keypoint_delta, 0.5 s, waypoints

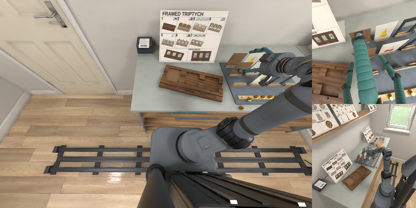R 550 443 507, 1 64 77, 86 -39 32, 113. Base. Camera 565, 0 89 47, 100 0 0

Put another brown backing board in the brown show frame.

R500525533499502498499503499 B500500500
